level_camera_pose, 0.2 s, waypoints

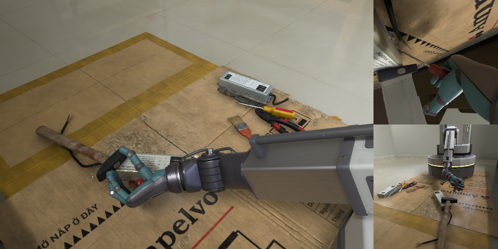R -168 537 410, -87 -16 46, -46 59 -67, 42, tips 8 -12 120, 20 45 116, 5 45 116, -11 45 112, -23 47 104. Camera 655, 0 68 73, 100 0 0
R458634352413484546454559433042t500500500i500500500m500500500r500500500l500500500

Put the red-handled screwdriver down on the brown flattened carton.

R456633353411485544456560433042t501500500i500501501
